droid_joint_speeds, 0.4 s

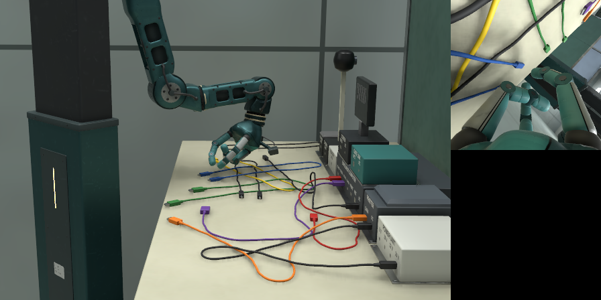R joints 27 7 89 -5 -109 158, 244 -139 41, -79 9 -60, -60 7 80, 29, tips 0 29 106, 17 10 153, -17 10 153. Torso joints 791. Base. Camera -939 -1333 480, 69 69 -23, 71 -71 1

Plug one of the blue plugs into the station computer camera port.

[0.17, 0.04, -0.23, 0.04, 0.17, 0.20, 0.80, 0.000, 0.000, 0.000, 0.000, 0.000, 0.000, 0.000, 0.000, 0.000, 0.000, 0.000, 0.000, 0.000]
